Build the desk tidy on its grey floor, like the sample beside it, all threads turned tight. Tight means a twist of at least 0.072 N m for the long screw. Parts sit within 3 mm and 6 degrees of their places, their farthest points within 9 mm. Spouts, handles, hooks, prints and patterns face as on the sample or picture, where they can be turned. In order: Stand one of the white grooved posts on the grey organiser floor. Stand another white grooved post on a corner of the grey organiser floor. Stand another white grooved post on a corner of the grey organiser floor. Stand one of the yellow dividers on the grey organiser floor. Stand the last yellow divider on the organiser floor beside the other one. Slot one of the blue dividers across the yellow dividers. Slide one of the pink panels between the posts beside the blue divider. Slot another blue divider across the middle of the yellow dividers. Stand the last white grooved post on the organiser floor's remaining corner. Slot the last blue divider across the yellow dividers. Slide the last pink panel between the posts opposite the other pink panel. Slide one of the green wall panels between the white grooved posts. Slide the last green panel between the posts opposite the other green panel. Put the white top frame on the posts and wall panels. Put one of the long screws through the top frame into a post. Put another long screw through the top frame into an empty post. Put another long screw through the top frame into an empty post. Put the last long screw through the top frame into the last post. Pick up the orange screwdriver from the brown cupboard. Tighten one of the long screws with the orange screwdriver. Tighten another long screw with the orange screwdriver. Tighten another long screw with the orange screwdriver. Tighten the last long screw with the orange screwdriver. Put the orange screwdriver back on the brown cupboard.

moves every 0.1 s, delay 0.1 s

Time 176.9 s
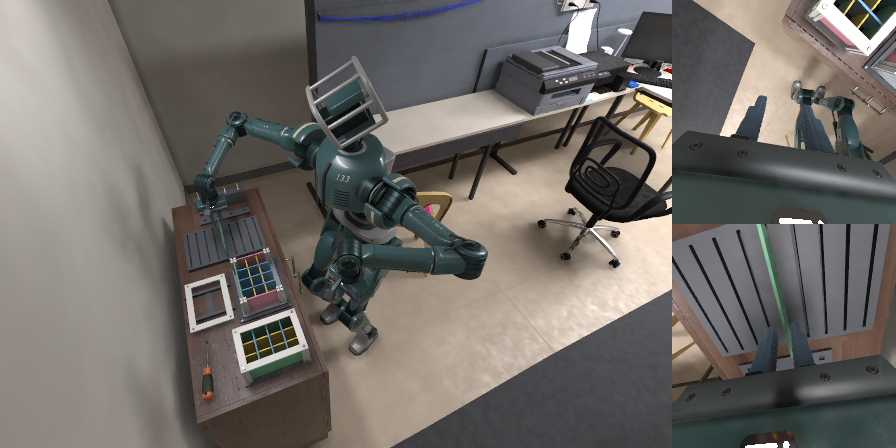C546 R374772510499600499406499465018e400694576 L507729389501600500433500575044e582682390

R500512500
R500518500
R500519500
R500515500e498500494
R500509500
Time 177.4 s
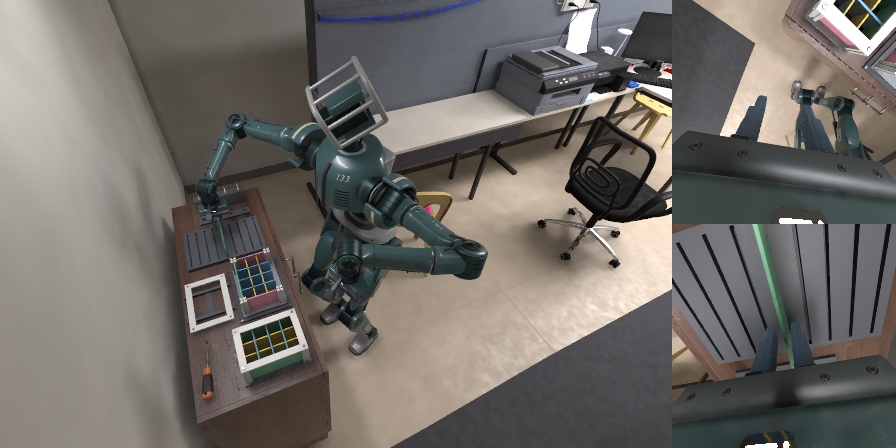C546 R374778510499600500406499465018e399696575 L507729389501600500433500575044e582682390

hold
hold
R500500500500500500482
hold
hold
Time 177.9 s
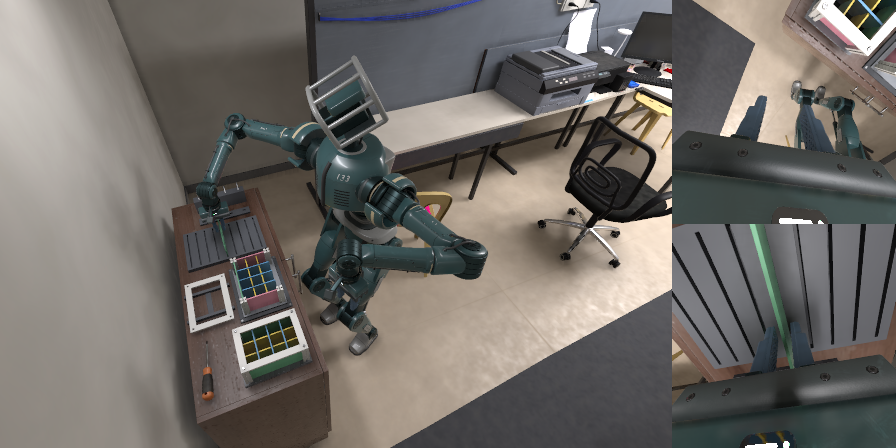C546 R374781510499600500406499465015e398696574 L507729389501600500433500575044e582682390

hold
R500498500
R500492500
R500484499
R500471500
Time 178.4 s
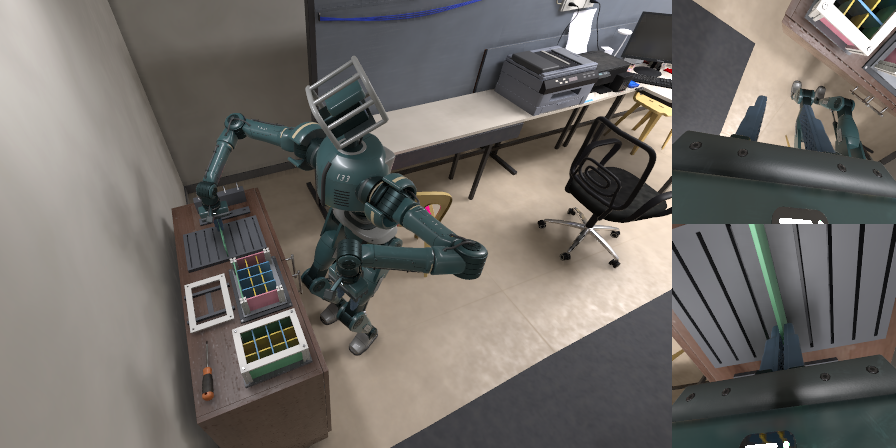C546 R373780510499600500406499465003e398696574 L507729389501600500433500575044e582682390

R501458499
R506452495
R514454489
R524463481
R533473473e494486482
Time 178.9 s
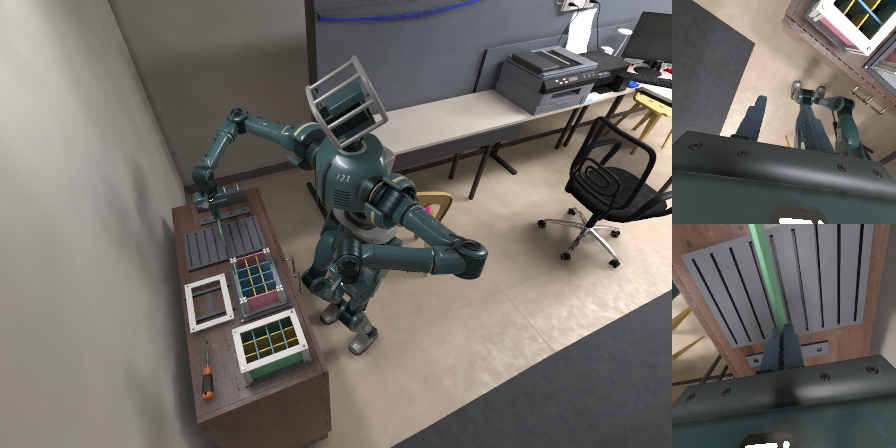C546 R376759507499600499406499466003e400691577 L507729389501600500433500574044e582682390

R538484469e492486476
R540491467e491488470
R541496466e491491466
R541499466e492491463
R541500466e494491459
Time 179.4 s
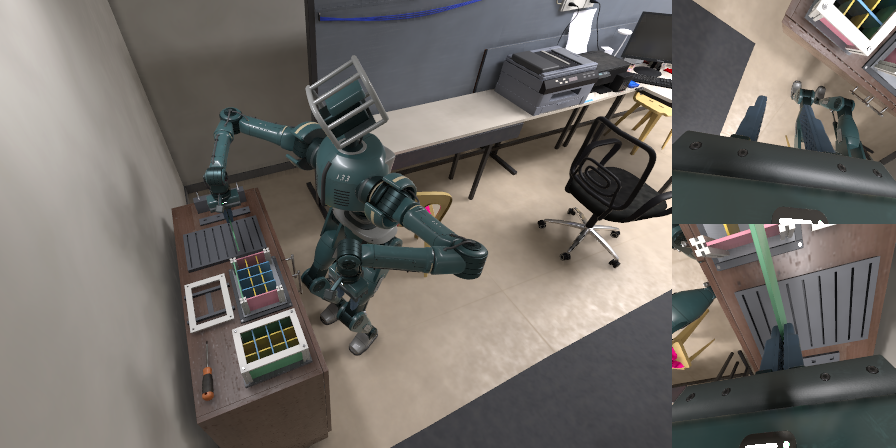C546 R394750492500600499406499466003e396685564 L507729389501600500433500575044e582681390

R542500466
R542500467
R541500467
R540500466e505493451
R540501467e508494451
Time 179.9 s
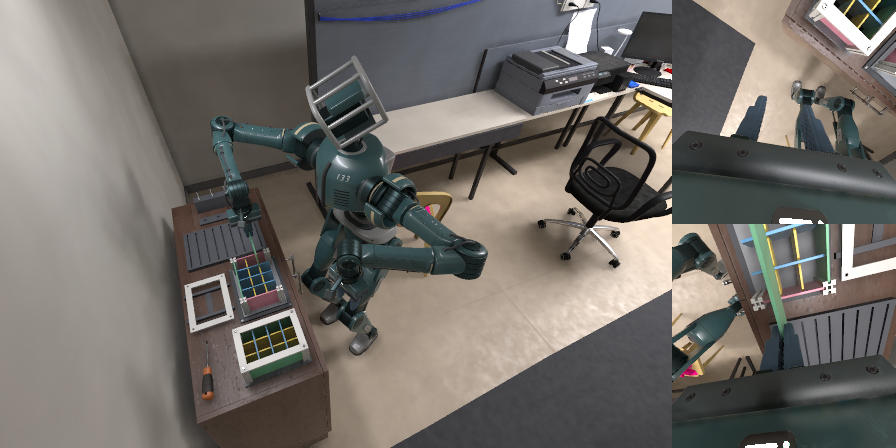C546 R418750471500600499406500466003e394681540 L507729389501600500433500575044e582682390

R535506472e509499457
R528511477e508503466
R515514487
R505514495
R501509500
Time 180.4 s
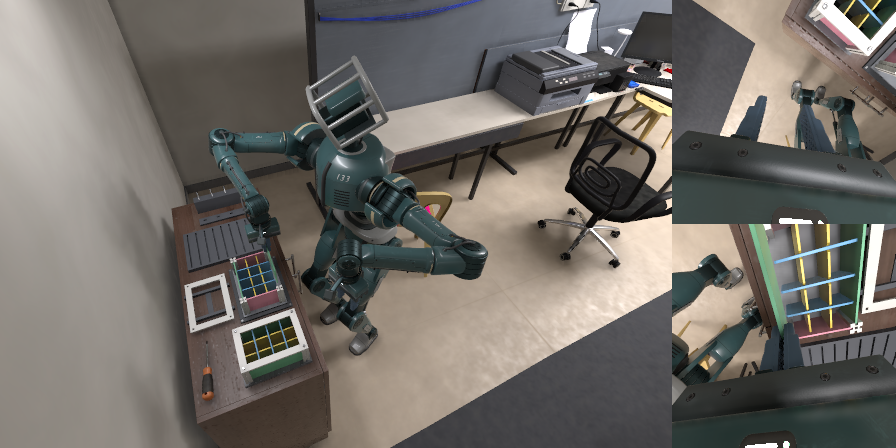C546 R434754456500600499406500466003e398681519 L507730389501600500433500575044e582682390

R500503501
hold
hold
R500501500
R500503500
R500505500
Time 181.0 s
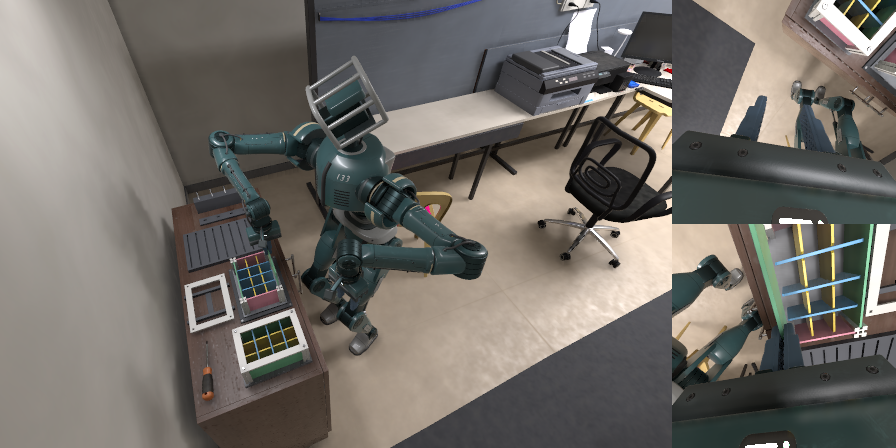C546 R434756456501600499406500466003e397682519 L507729389501600500433500575044e582682390

R500505500
R500505500
R500506500
R500506500
R500505500
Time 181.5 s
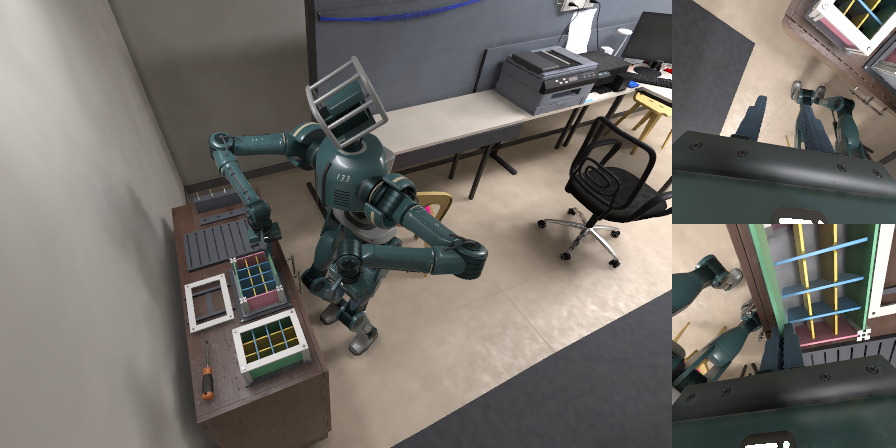C546 R434759457500600499406500466003e397684518 L507729389501600500433500575044e582682390

R500503500
hold
hold
hold
R500504500
R500510500
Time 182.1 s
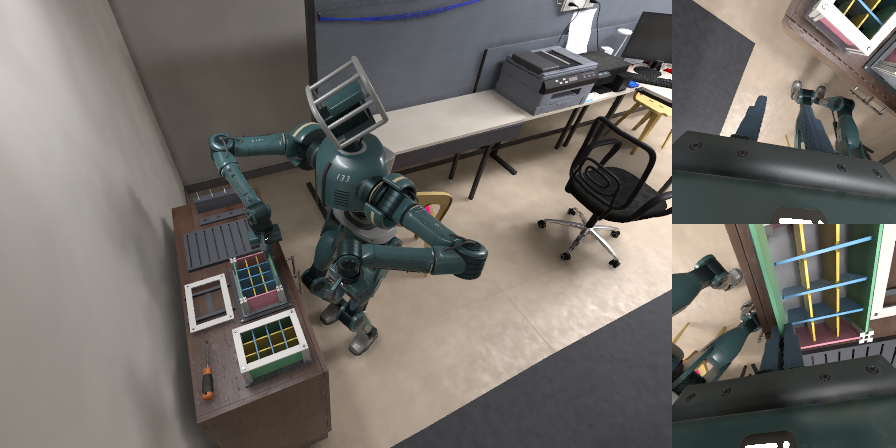C546 R434761457500600499406500466003e397685518 L507729389501600500433500575044e582682390

R500516500
R500520500
R500522500
R500522500
R500521500e502508494
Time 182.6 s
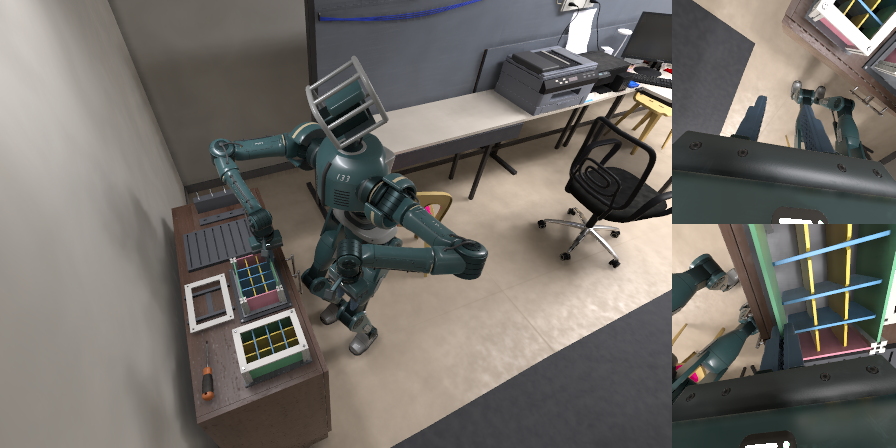C546 R434770457500600499406500465003e397690517 L507729389501600500433500575044e582682390

R500519500
R500513500
R500508500
R500503500
hold
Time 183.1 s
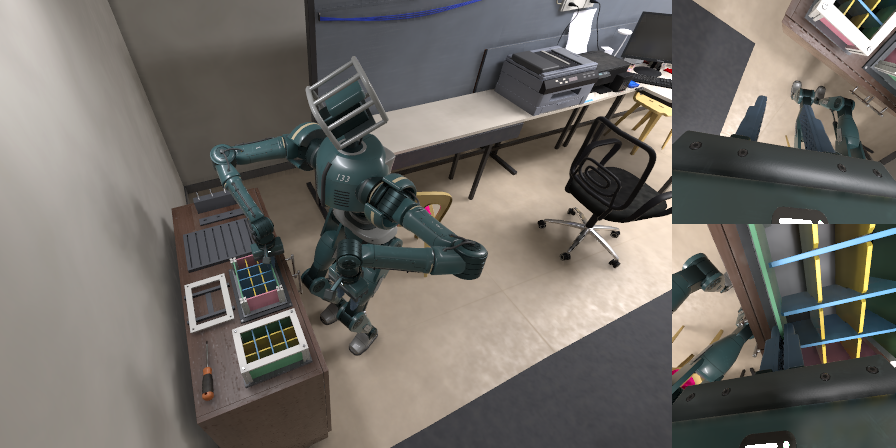C546 R434778457500600499406500466003e397694515 L507729389501600500433500575044e582682390

hold
R500500500
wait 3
R500500500500500500511
hold
hold
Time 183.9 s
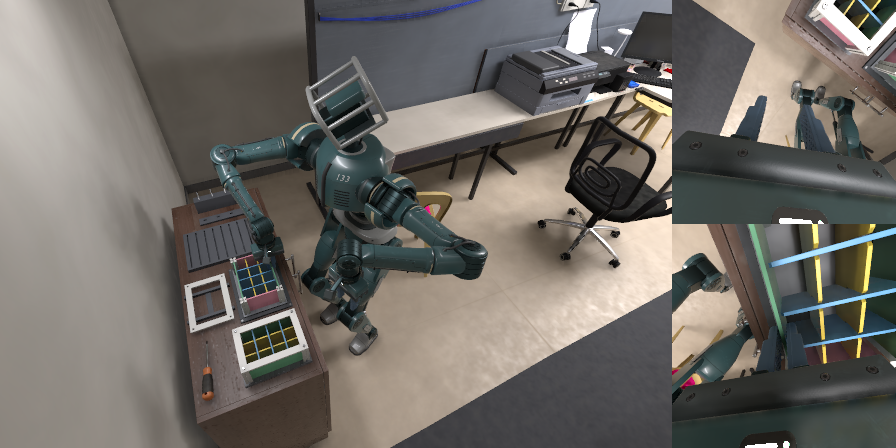C546 R434778457500600499406500466013e397694515 L507729389501600500433500575044e582682390

hold
R500498500
R500492500
R499485499
R496478498
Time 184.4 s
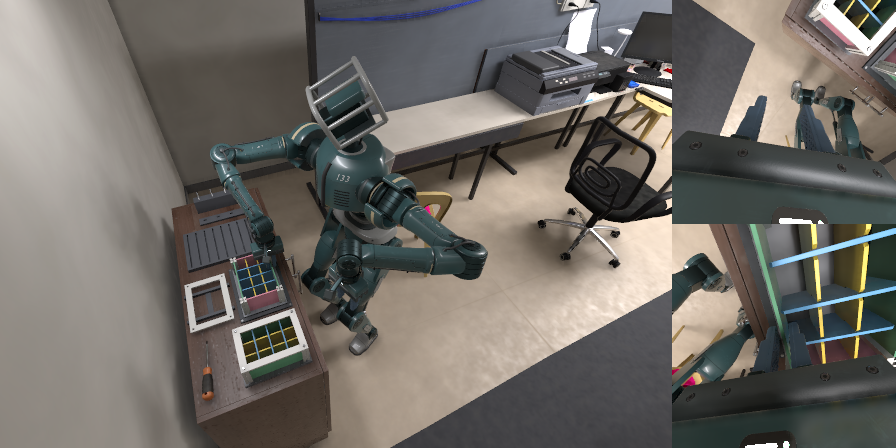C546 R434776457500600499406500465014e397693515 L507729389501600500433500575044e582682390

R488477495500500500522
R474483489
R461492484
R454497480e500500500
R452499479
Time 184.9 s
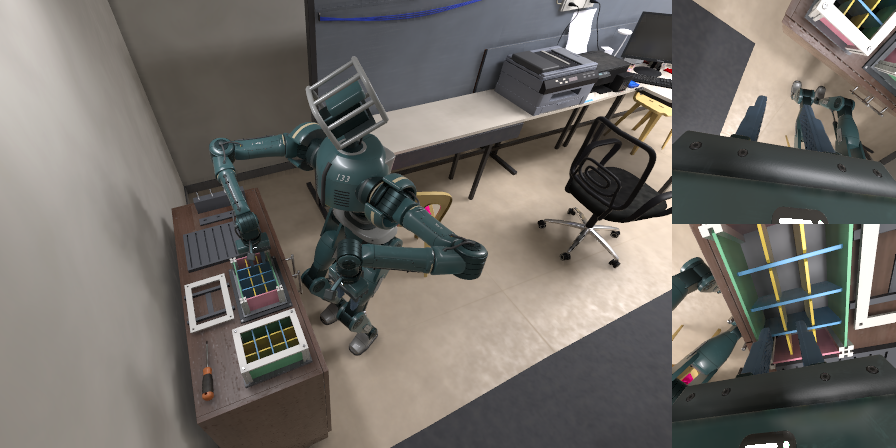C546 R424768453500600499406500465032e396689518 L507729389501600500433500575044e582682390

R452500479
R452501479
R453503480
R460507483
R472516488e505512486
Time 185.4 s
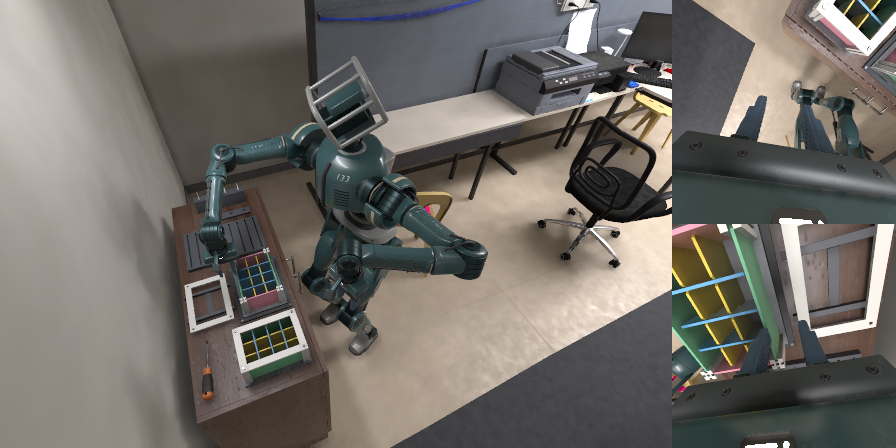C546 R397768443501600499406500466036e397693515 L507729389501600500433500575044e582682390

R486525493e505513488
R495535497e504519491
R499538500e504519492
R500530500e503516496
R500518500e502509496
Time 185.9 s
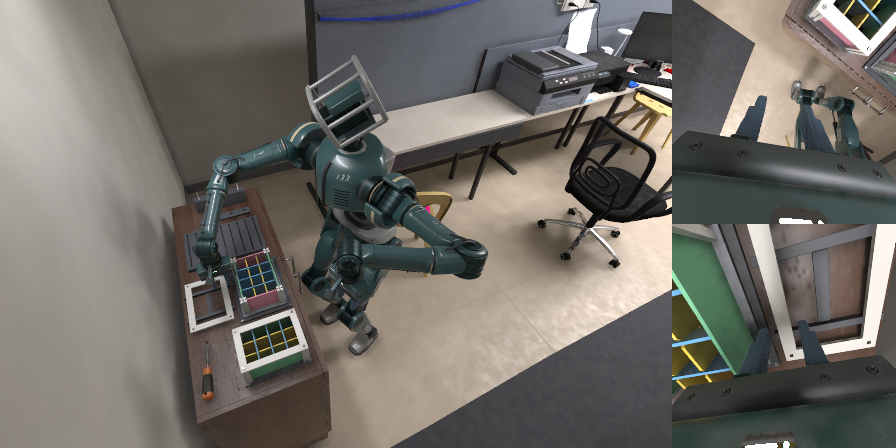C546 R389784440500600500406500466036e400702509 L507729389501600500433500574044e582681390

R501508500e501504498
Re500501500
hold
hold
R500505501
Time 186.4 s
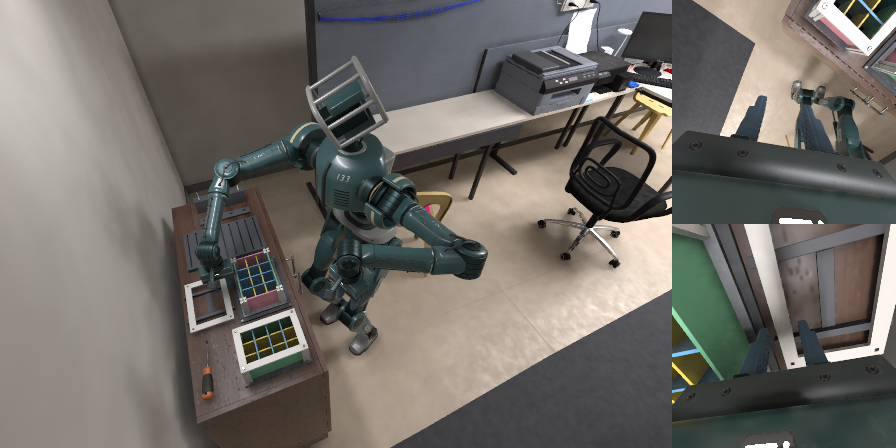C546 R389787440500600499406499466036e400705509 L507730389501600500433500575044e582682390

R501512502
R501515502
R500513500
R500508499
hold
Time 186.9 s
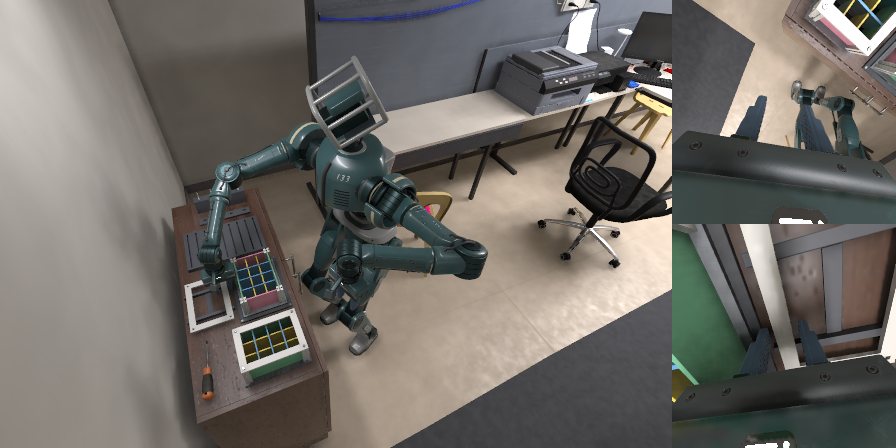C546 R389793441499600499406499466036e401708508 L507729389501600500433500574044e582682390

hold
R500500501500500500464
hold
R500500500
hold
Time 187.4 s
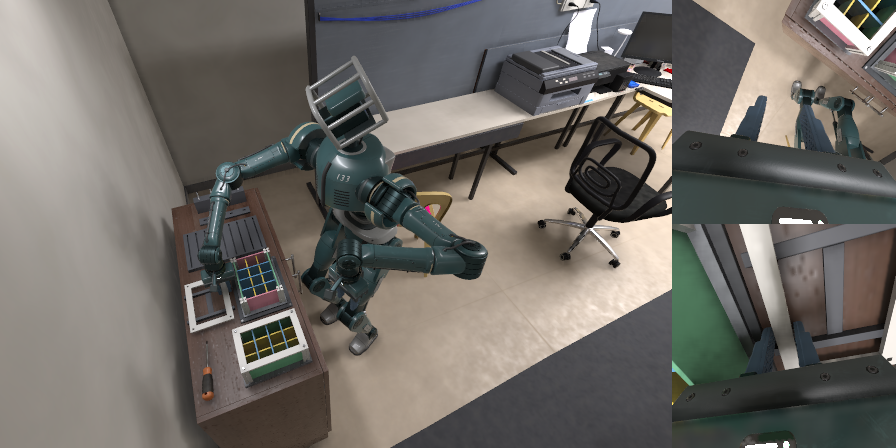C546 R389793441499600499406499465022e401708508 L507729389501600500433500575044e582682390

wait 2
R500499500
R500493500
R500483500
R500468500
R500456500e494474506
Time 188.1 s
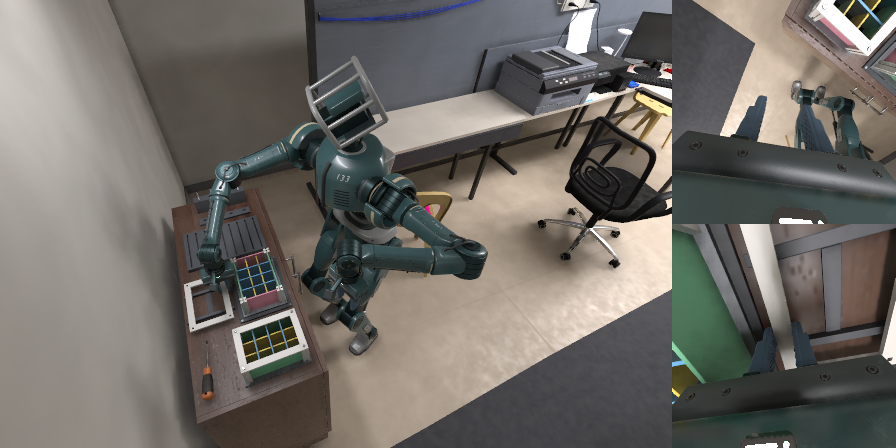C546 R389790441500600499406500465021e401706509 L507729389501600500433500575044e582682390

R500452500e495472506
R501455501e497473506
R509466504e497479507
R521478508
R534488514
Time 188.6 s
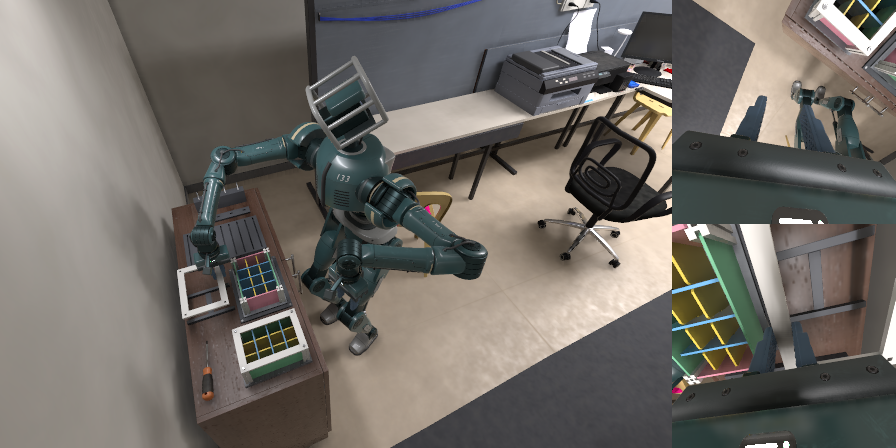C546 R391768441500600499406500466021e398693513 L507729389501600500433500575044e582682390

R544495519
R549499521e498490508
R550500520
R550500521
R549502521
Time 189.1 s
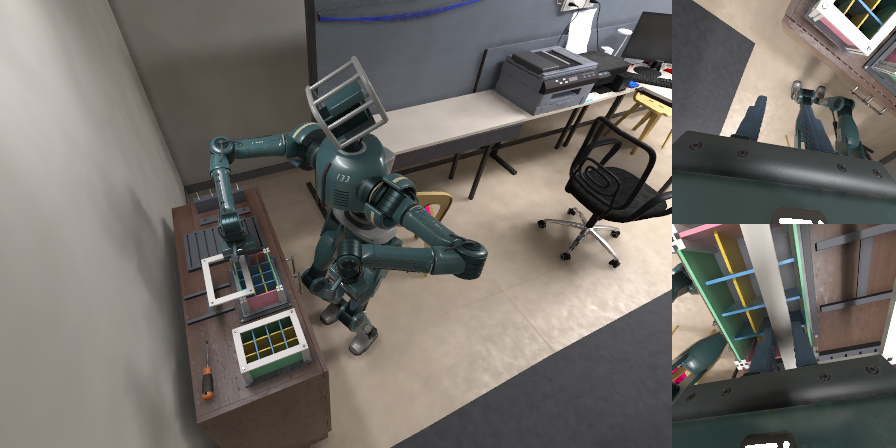C546 R414764449500600499406499465021e397688518 L507729389501600500433500574044e582682390

R542507517
R532512513
R517516507e502505493
R506516503
R501509500
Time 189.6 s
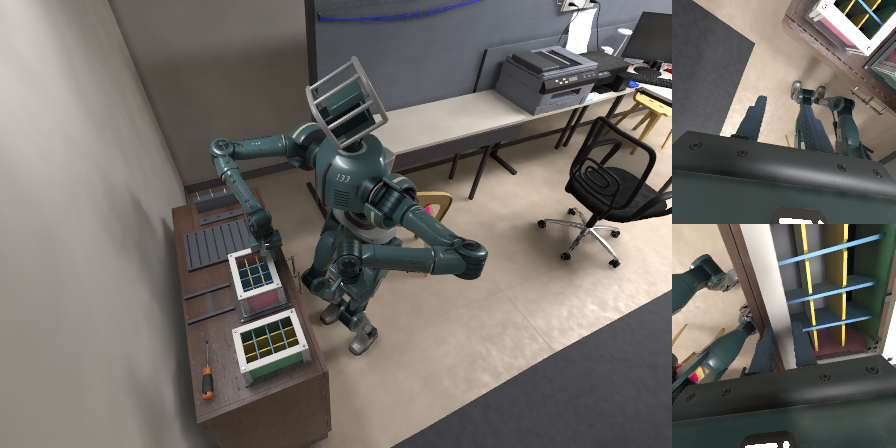C546 R434769456500600499406500465021e397689516 L507729389501600500433500574044e582682390

R500503500
hold
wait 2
R499502500
R500503500
R500504500
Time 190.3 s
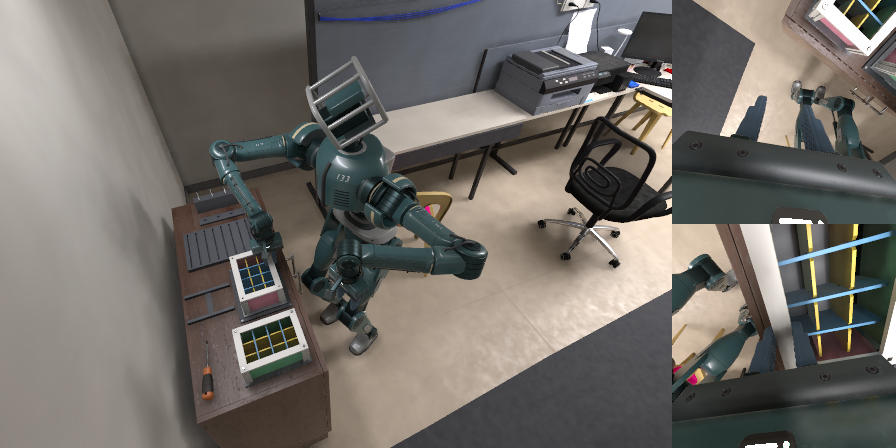C546 R434772456500600499406500465021e397690516 L507729389501600500433500575044e582682390

hold
R500501500
hold
hold
R500500500500500500511
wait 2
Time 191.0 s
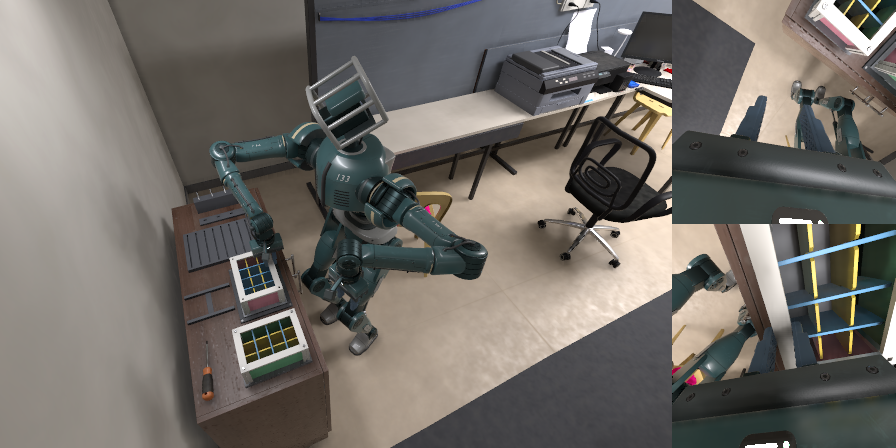C546 R434773456500600499406500465022e397691516 L507729389501600500433500575044e582682390

hold
R500497500
R500490500
R498482504
R494475512
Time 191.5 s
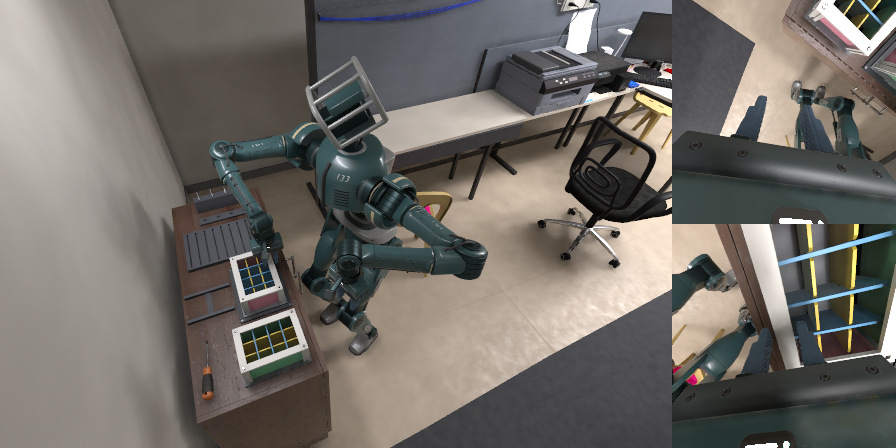C546 R434771456500600499406500465032e397690516 L507729389501600500433500575044e582682390

R488476524500500500488
R482484536e491488543
R479492544e492494550
R477497546e494500555
R477500546e497502559
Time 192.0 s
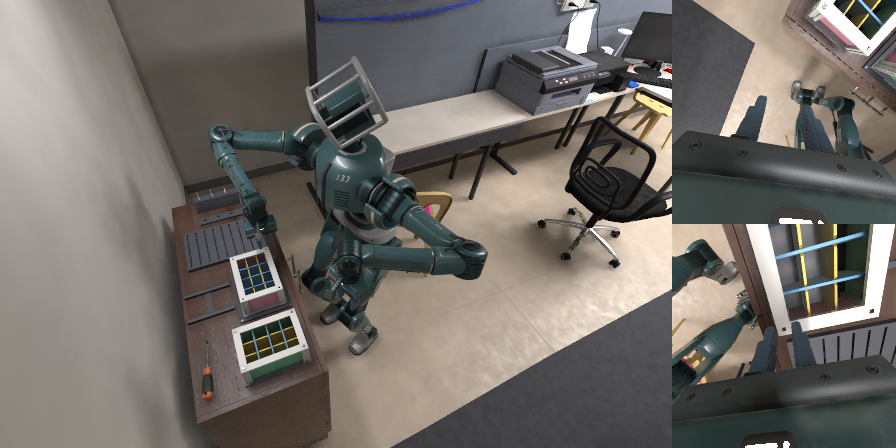C546 R428761471500600498406500465020e394684534 L507729389501600500433500575044e582682390

R477501546
R477500547
R477500547
R477500546
R477500546
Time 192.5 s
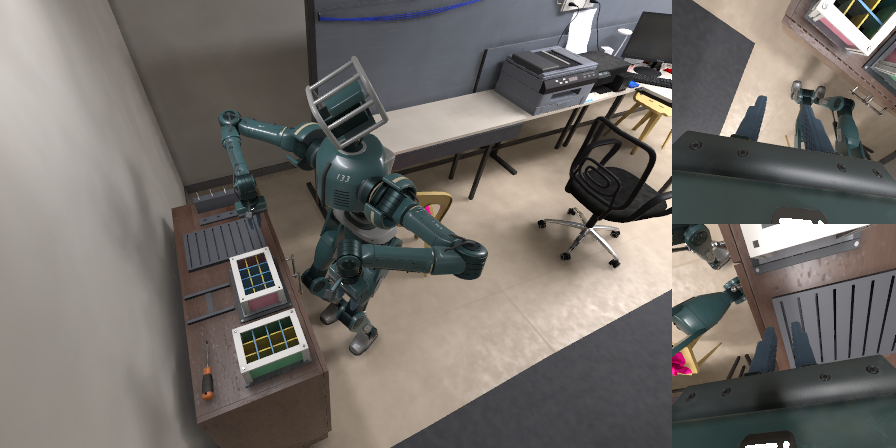C546 R416761497500600498406499465020e397688567 L507729389501600500433500575044e582682391

R477500547
R477500547
R477500546
R477500546
R476500546e538520532
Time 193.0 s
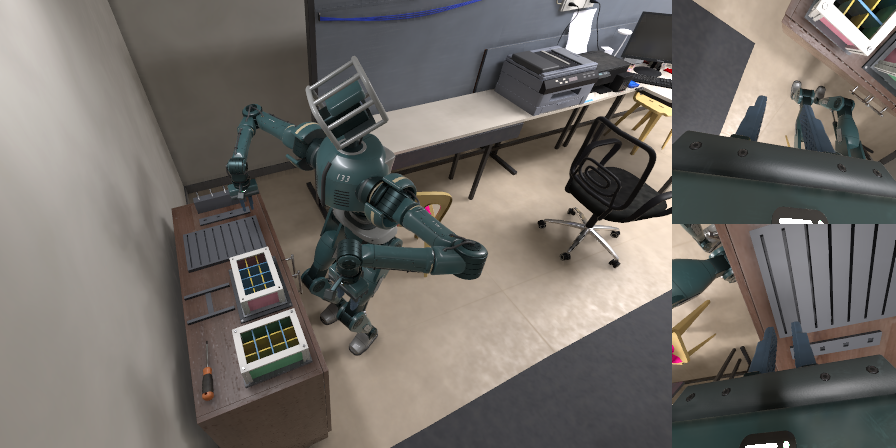C546 R404762523500600499406500465020e414698597 L507729389501600500433500575044e582682391

R476500547e537522526
R477500546
R477500546
R477500546501500500500
R477500546e523510510
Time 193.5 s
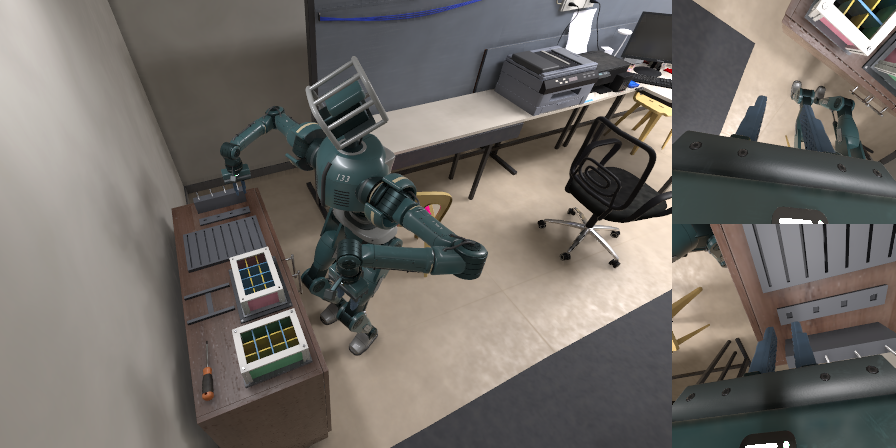C546 R392762549500600499406500466020e434708611 L507729389501600500433500575044e582682390

R478503544
R479506541
R484509531
R492512517
R497511506
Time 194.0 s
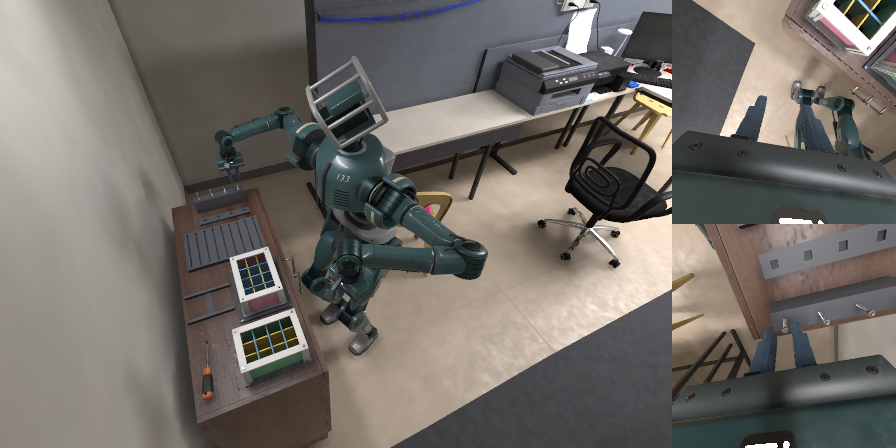C546 R382764572501600500406500466020e443710615 L507729389501600500433500575044e582682390

hold
hold
R500500499
hold
R500502500
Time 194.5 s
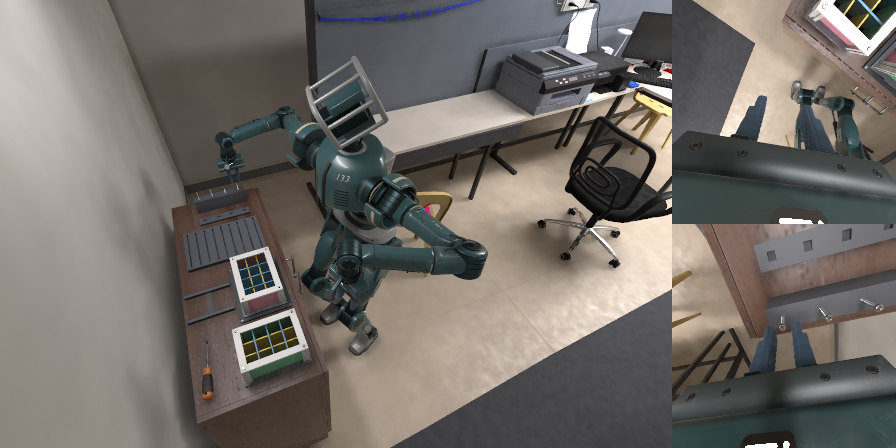C546 R382767574500600500406500466020e443710615 L507729389501600500433500575044e582682390

R501505500e503504501
R501508500
R501509500500500501500
R501507501
hold
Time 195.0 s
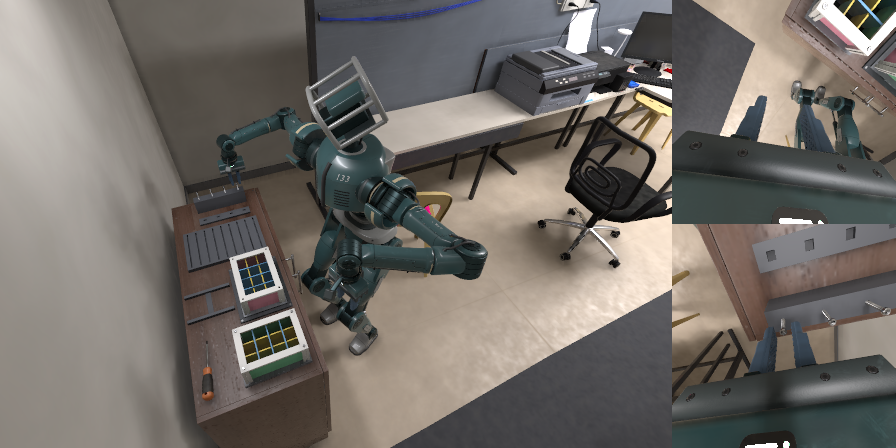C546 R382770574499600500406499466020e443711615 L507729389501600500433500575044e582682390

R500500500
R500500500500500500480
R500500500
R500500500
hold
hold
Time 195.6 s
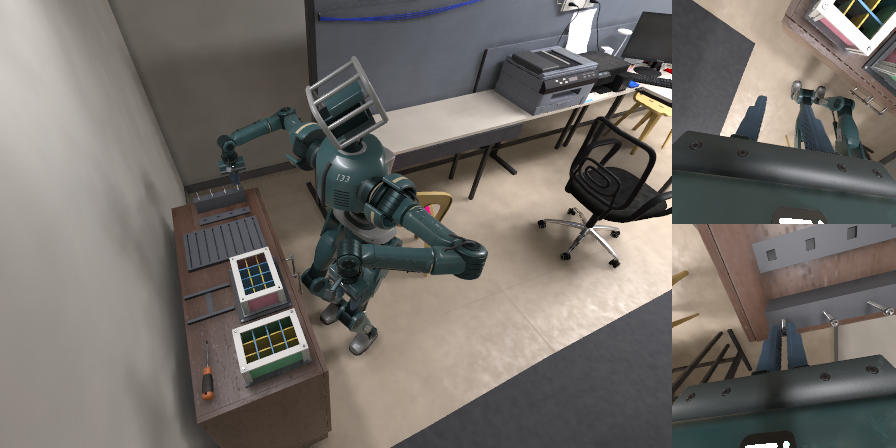C546 R382771574499600500406499466009e444711615 L507729389501600500433500575044e582682390

hold
R500499500
R500493500
R500484500
R500471500
R500459499e496501498
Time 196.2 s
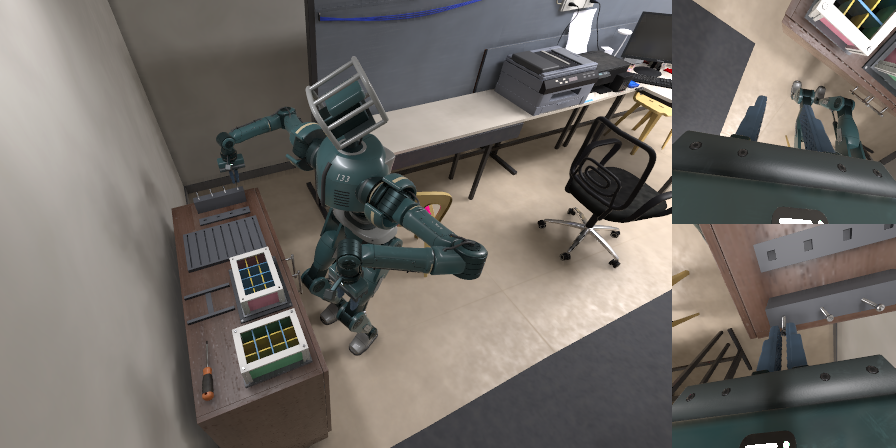C546 R382766574499600500406499466008e444711615 L507729389501600500433500575044e582682390

R502452496e493495498
R505453490500500499500e491485499
R512461477e489476499
R517471464e486479497
R520484457
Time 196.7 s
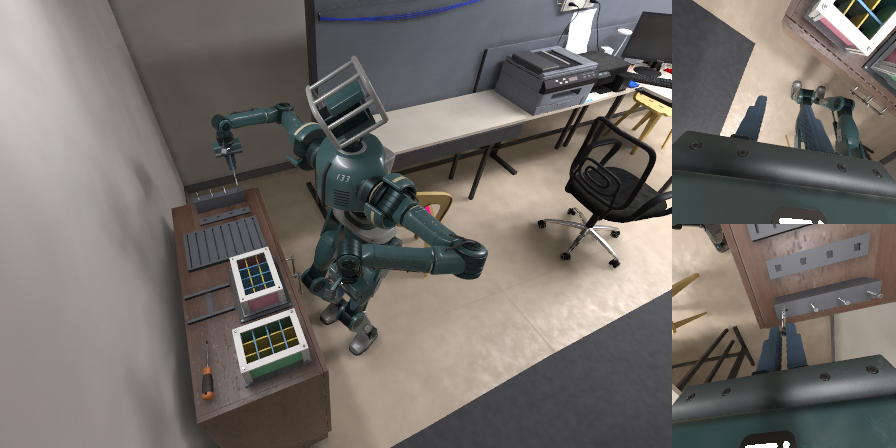C546 R385743566499600500406499466008e440705615 L507729389501600500433500575044e582682390

R521492453
R523497453
R523499453
R523500452
R522500452
